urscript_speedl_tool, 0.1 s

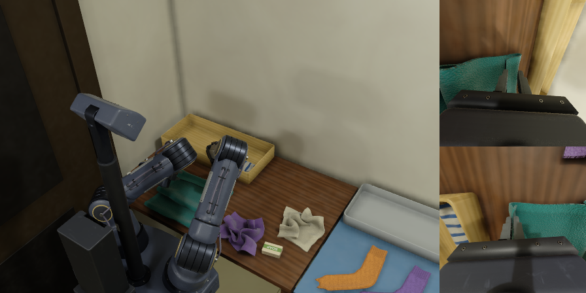R -45 1340 1401, 10 98 14, -56 18 -81, 4. L -250 1333 1475, 42 67 61, 38 -74 55, 20. Base. Camera 1376, -3 63 78, 100 5 0

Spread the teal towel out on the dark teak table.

speedl(in_tool([0.000, 0.000, 0.000, 0.00, 0.00, 0.00]), a=5) # right
rq_move(251) # right
speedl(in_tool([-0.005, 0.019, -0.078, 0.20, -0.01, -0.01]), a=5) # left
rq_move(208) # left
set_base([0.000, 0.000, 0.00])
